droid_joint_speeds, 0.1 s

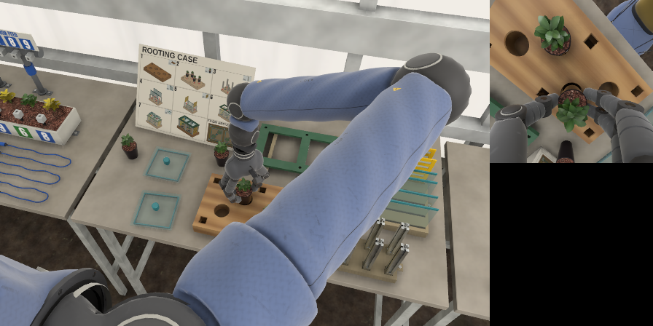R joints 91 30 -122 104 -60 -6 31, 691 -146 86, -1 -1 -100, -66 75 0, 41, tips 0 -32 176, 15 30 178, -15 32 178. Torso joints 915. Base. Camera 31 -343 1111, 59 17 -79, 27 -96 -1

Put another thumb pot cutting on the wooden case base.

[0.19, -0.06, -0.19, 0.08, 0.12, 0.10, 0.11, 0.83, 0.000, 0.000, 0.000, 0.000, 0.000, 0.000, 0.000, 0.000, 0.000, -0.097, 0.000, 0.000, 0.00]
